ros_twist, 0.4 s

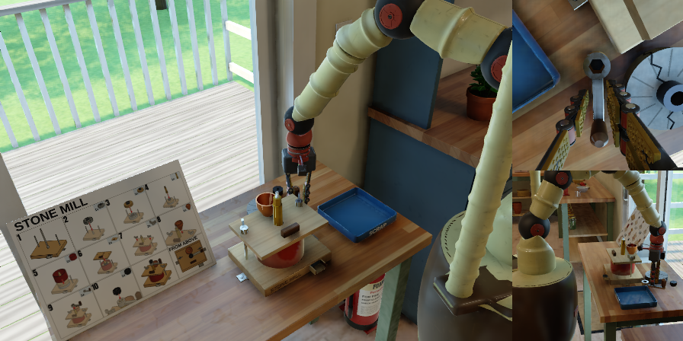R 517 338 38, -2 1 -100, 14 99 1, 26. Camera -508 666 892, 81 -16 -56, -23 -97 -5

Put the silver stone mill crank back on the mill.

twist: {linear: {x: 0.002, y: 0.002, z: -0.037}, angular: {x: 0.00, y: 0.00, z: 0.00}}
gripper: {position: 0.026}
